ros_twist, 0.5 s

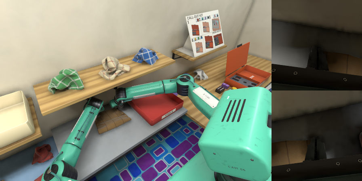R 786 -55 857, 51 -1 -86, -2 -100 0, 2. L 800 105 857, 50 -1 -86, -2 -100 0, 2. Base. Camera 65 281 1605, 64 -46 -61, -59 -81 -1

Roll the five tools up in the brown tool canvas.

right_twist: {linear: {x: -0.010, y: 0.001, z: 0.043}, angular: {x: 0.00, y: -0.11, z: 0.00}}
right_gripper: {position: 0.000}
left_twist: {linear: {x: -0.010, y: -0.001, z: 0.042}, angular: {x: 0.00, y: -0.11, z: 0.00}}
left_gripper: {position: 0.000}
cmd_vel: {linear: {x: 0.000, y: 0.000}, angular: {z: 0.000}}
